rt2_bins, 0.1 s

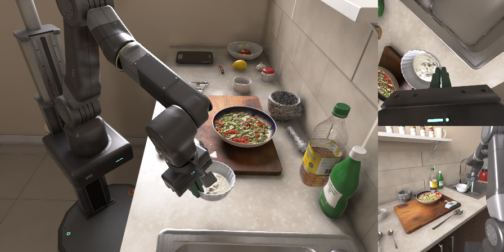R 612 55 1027, 8 28 -96, 2 -96 -28, 3. Camera 903 -249 1556, -58 54 -61, 68 73 0

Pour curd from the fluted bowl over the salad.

0 124 143 134 128 129 136 255
